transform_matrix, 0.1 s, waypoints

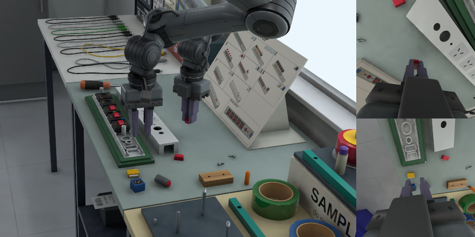R 99 -100 119, 0 0 -100, 100 -1 0, 25. L 293 47 61, 0 0 -100, -55 83 0, 13. Base. Camera -281 -1317 786, 33 83 -44, 94 -34 5
right matrix: 0.006 1.000 -0.004 0.099 1.000 -0.006 0.002 -0.100 0.002 -0.004 -1.000 0.119; gripper: 0.025
left matrix: -0.835 -0.551 -0.001 0.293 -0.551 0.835 -0.002 0.047 0.002 -0.001 -1.000 0.061; gripper: 0.013
base: 0.000 0.000 0.000

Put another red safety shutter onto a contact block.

right matrix: 0.000 1.000 0.001 0.099 1.000 0.000 0.000 -0.100 0.000 0.001 -1.000 0.119
left matrix: -0.609 -0.793 -0.004 0.231 -0.793 0.609 0.003 0.111 0.000 0.005 -1.000 0.071; gripper: 0.000
